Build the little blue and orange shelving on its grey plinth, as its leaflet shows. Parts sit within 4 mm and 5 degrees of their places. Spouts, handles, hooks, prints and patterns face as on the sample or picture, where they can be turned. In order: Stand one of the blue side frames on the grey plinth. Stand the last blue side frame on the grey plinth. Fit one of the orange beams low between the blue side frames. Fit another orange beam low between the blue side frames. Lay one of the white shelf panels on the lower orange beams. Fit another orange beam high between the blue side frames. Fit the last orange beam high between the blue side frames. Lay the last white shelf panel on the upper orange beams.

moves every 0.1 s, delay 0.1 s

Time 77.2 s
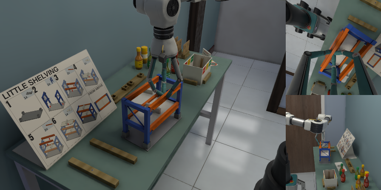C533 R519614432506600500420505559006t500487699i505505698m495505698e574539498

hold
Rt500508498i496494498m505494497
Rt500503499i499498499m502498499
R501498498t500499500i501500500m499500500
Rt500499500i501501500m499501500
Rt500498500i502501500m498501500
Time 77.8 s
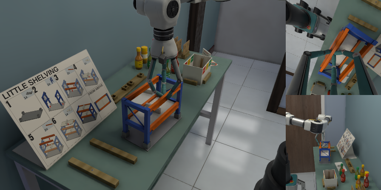C533 R519614432505600500420505559009t500485699i506506698m494506698e574539498

Rt500498500i502501500m498501500
R500499499t500495500i507503501m493503501
Rt500495500i509503501m490504501
Ri508503501
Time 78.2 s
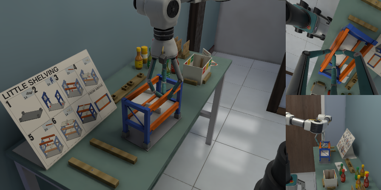C533 R519614432505600500420505559018t500481699i511509698m489509699e574539498

Ri505501501m495501501
Ri504501501
hold
Ri504501501m499500500
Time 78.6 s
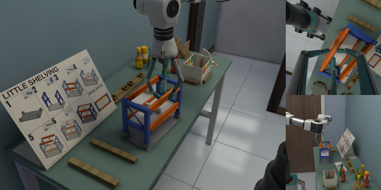C533 R519614432505600500420505559028t500479699i517510699m482511700e574539498

hold
hold
hold
R501489499500502500500t500499500i503501500
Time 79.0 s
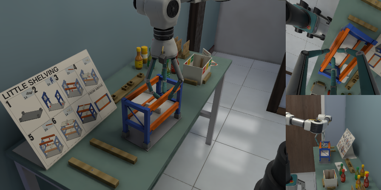C533 R519614432505600500420505559030t500479699i518511699m481511700e574539498

R500479500500504500500
R499466506500509501500
R497462514500515501500i499500500
R495467526500519501500
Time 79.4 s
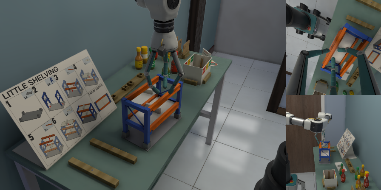C533 R518605434504600499425504566032t500478699i521512700m481511700e576535499

R493480536500522500500
R491494544501523501500i499500500
R490504548501524501500
R490510551501524501500
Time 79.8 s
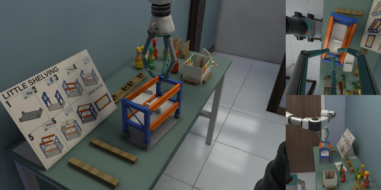C533 R515602448503600498445503584031t500478699i520511699m481511700e583533503

R490512552501524501500
R490513552501524501500
R490513552501524501500e519502507
R490514552501524501500e515502505
